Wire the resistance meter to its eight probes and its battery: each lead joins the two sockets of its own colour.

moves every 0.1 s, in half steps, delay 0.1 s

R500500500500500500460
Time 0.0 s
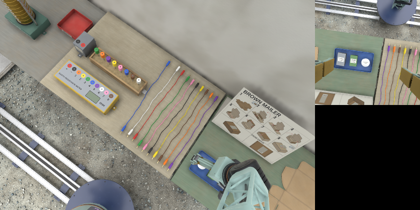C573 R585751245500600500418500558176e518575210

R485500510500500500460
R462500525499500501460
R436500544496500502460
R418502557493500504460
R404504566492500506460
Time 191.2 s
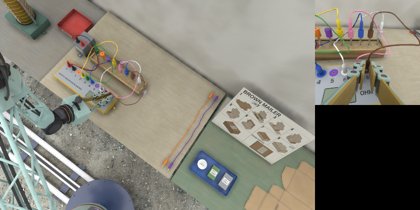C573 R462798343562557553565500424011e407632306

R500522500
R500522500
hold
hold
R501506499
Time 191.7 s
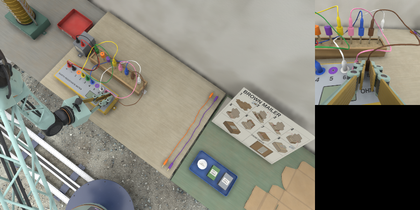C573 R462800343563555555565500424011e405636309

R501498499
hold
R501498499
hold
hold
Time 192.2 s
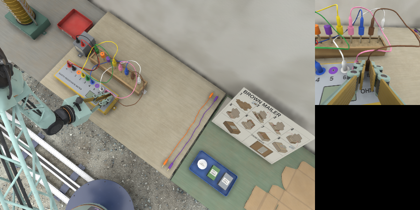C573 R462800343562558554565500424011e407634308

R501500499500500500510
R501500499500500500506
hold
R499498499
R490492493
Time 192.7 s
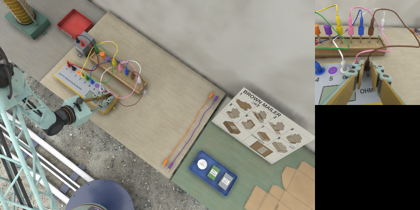C573 R462800343562557554566501425018e407634308

R481484485
R468472472
R461462463499502499506
R462450447499512499500
R477444434500526500500
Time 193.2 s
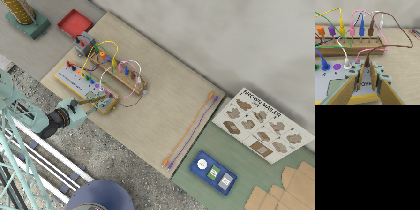C573 R456795338562557554566500424017e400629302

R513448426500544500500
R545458424499558499500
R566474431497568500500
R575484436499572499500
R581492442499578499500
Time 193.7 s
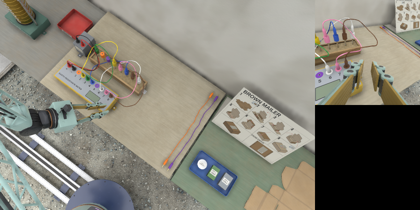C573 R461783320577558528533501406024e398616292

R587498444496582499500
R587502447497584500500
R584504453499580499500
R578502456499576499500
R576502459499570499500
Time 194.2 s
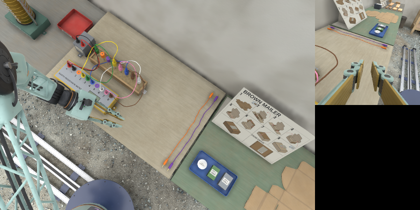C573 R481782305576558472465500406024e422618301

R574502460499568499500
R573504462499564499500
R573502462499562499500
R571502460499560499500
R570504459499558499500
